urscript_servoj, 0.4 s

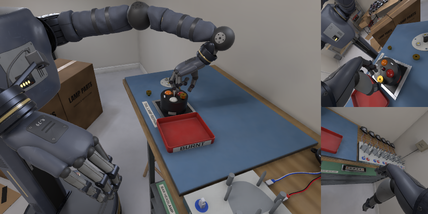R joints 69 70 -45 136 70 -95 58, 431 -263 208, 0 0 -100, 100 0 0, 96, tips 15 -12 123, 21 106 124, 4 106 125, -13 107 122, -28 104 102. L joints 100 15 -117 42 132 -115 -152, 576 197 133, 0 -1 -100, 100 5 0, 30, tips 15 -24 124, 24 -70 126, 6 -69 125, -10 -40 66, -21 -39 60. Torso joints 692. Base. Camera 595 -430 497, -14 79 -59, 98 18 1
servoj([1.2014, 1.2158, -0.7802, 2.3783, 1.2237, -1.6565, 1.0140]) # right
rq_move(0) # right
set_thumb([0.015, -0.012, 0.123]) # right
set_index([0.021, 0.106, 0.124]) # right
set_middle([0.004, 0.106, 0.125]) # right
set_ring([-0.013, 0.107, 0.122]) # right
set_little([-0.028, 0.104, 0.102]) # right
servoj([1.7520, 0.2581, -2.0391, 0.7264, 2.3053, -2.0114, -2.6521]) # left
rq_move(175) # left
set_thumb([0.015, -0.024, 0.124]) # left
set_index([0.024, -0.070, 0.126]) # left
set_middle([0.006, -0.069, 0.125]) # left
set_ring([-0.010, -0.040, 0.066]) # left
set_little([-0.021, -0.039, 0.060]) # left
set_torso([0.692])
set_base([0.000, 0.000, 0.0000])

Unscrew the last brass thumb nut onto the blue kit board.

servoj([1.2000, 1.2181, -0.7796, 2.3776, 1.2248, -1.6539, 1.0127]) # right
servoj([1.7429, 0.2482, -2.0394, 0.7187, 2.2868, -2.0061, -2.6692]) # left
rq_move(173) # left
